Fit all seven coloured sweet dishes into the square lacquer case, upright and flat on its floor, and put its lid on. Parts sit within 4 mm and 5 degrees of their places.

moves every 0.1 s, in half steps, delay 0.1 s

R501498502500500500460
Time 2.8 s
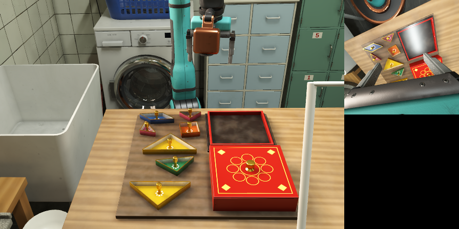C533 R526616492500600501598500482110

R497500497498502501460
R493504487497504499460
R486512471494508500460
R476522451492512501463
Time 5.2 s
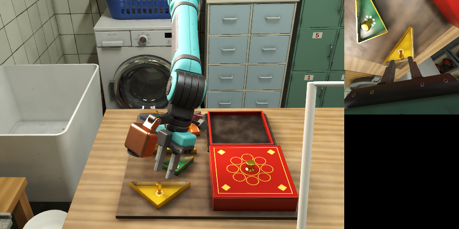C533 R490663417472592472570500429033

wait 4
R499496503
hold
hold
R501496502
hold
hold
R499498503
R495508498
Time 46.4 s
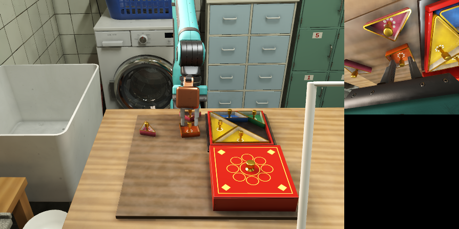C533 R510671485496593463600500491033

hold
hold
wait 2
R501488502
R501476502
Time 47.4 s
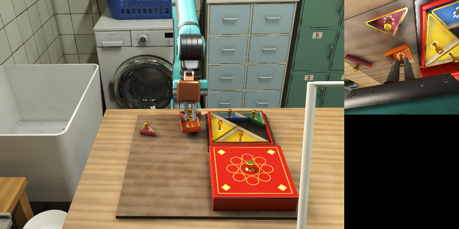C533 R511664485498593463600500493013

R604458495500462500500
R618478496500458500500
R624490496500456500500
R624498496499456498500
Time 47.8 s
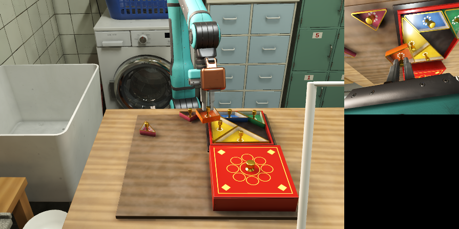C533 R528655485504593463599501513013

R621500495499458498500
R615500495499460498500
R601502496501464497500
R580504499501470497500
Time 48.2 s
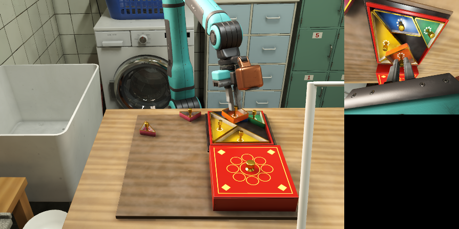C533 R549655483513593465592501538013

R555508500501480497500
R534506501499488498500
R517504500
hold
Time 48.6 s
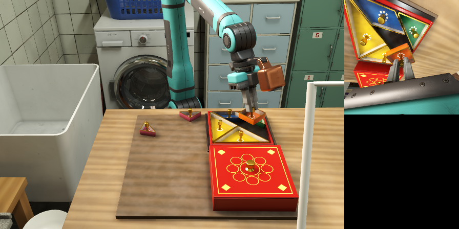C533 R561656483519593468586500551013

R503500501500498500500
hold
hold
R498506501
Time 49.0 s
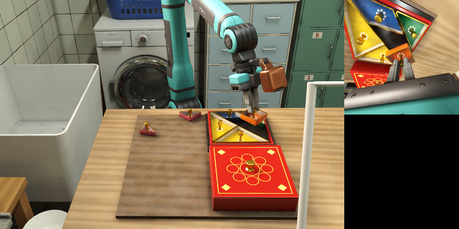C533 R562657483520593468585500553013

R496516501
R496528501
R497534503
R499534503
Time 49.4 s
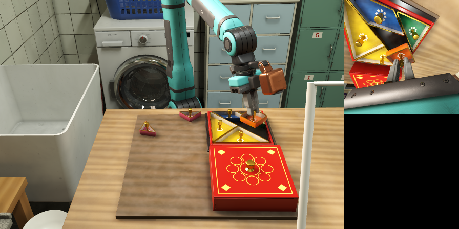C533 R561660483520593468585500553013

R499530503
R499526503
R499522503
R501516502
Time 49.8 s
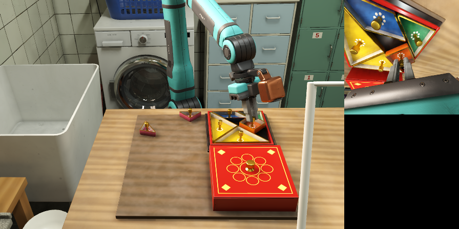C533 R561666483520593468585500552013

R501512502
hold
hold
hold
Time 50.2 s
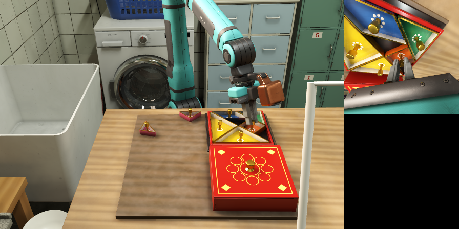C533 R561669483520593468585500552013

R499500503500500500520
hold
hold
hold
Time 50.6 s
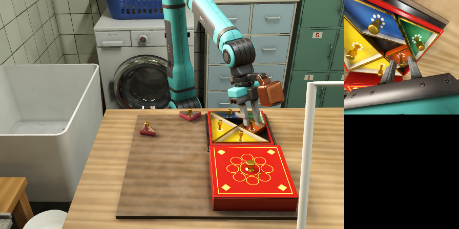C533 R561669483520593469585500552033

R501492502
R501482502
R491464505
R476446515500504500500
R449444529498512501500
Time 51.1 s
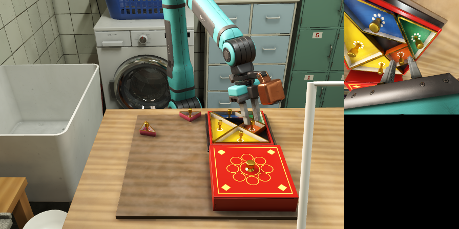C533 R561667483520593469585500552033

R418456544498518501500
R399474555500522500500
R388486561500524500500
R386494562500526500500
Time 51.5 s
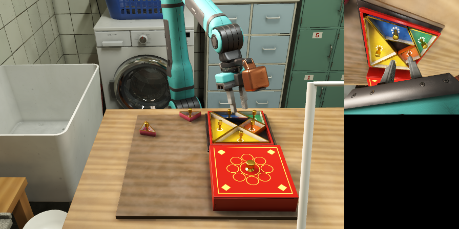C533 R549659489517593466590500545033

R385498564501526502500
R388502561501526502500
R390504560501524502500
R400510554501522502500
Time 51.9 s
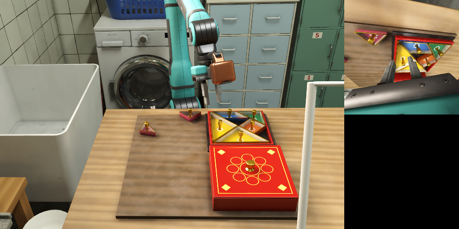C533 R528658500512593464595499530033

R417516547501518502500
R441524532501514502500
R466524518
R484520508
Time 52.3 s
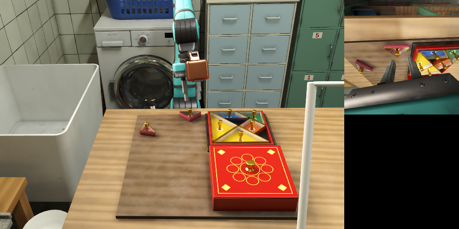C533 R513661509508593463598499519033

hold
hold
hold
hold
hold
